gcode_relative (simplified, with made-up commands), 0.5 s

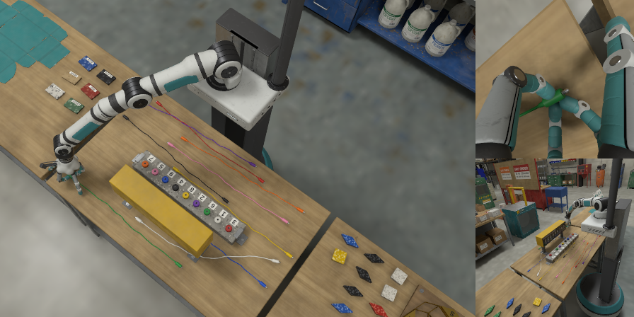R 697 -367 7, 19 0 -98, -98 -1 -19, 12, tips 0 -13 132, 94 -31 144, 8 12 132, -8 12 132, -95 -31 143. Base. Camera 937 642 1965, -37 -22 -90, -61 79 6

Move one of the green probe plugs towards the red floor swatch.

G91 G1 X0.6 Y0.1 Z36.9 A0.0 B0.0 C0.0 S0.0
M100 (index) 1.8 -0.4 -1.4
M100 (little) 4.4 2.2 2.2
